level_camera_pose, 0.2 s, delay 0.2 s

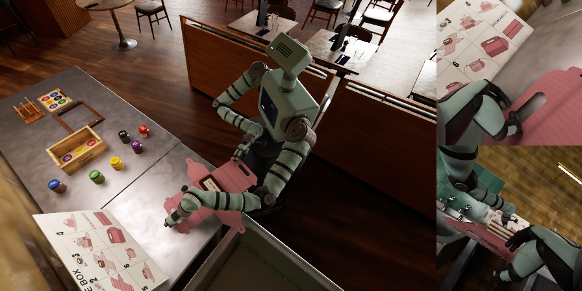R 101 940 600, -27 70 -66, -61 -66 -44, 42, tips 13 12 104, 18 66 105, 3 66 105. L -203 942 284, -8 100 5, 81 4 59, 5, tips 15 -26 90, 15 -50 92, 6 -37 56. Base. Camera 1953, -1 80 60, 100 1 0
R525735400473570434439434456042t500500500i500500500m500500500 L449735321492600505581504559005t500500500i500500500m500500500 B500500500

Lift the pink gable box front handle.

R521735397473570434439434456042 L450728322475596492578525557000t501491496i502509495m500500499
